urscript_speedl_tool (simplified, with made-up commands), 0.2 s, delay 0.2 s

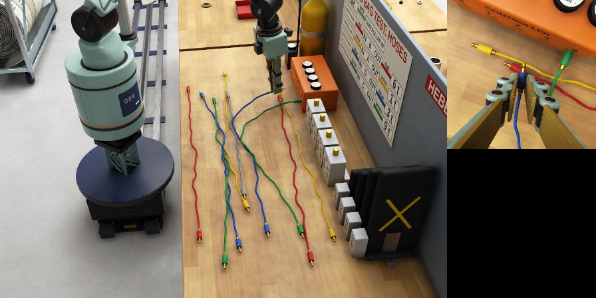R 153 1020 1553, 12 99 5, 33 1 -94, 13. Base. Camera 1895, -3 65 76, 100 4 0

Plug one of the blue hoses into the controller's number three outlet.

speedl(in_tool([0.055, 0.010, 0.036, -0.04, 0.02, 0.41]), a=5)
rq_move(254)
set_base([0.000, 0.000, 0.00])
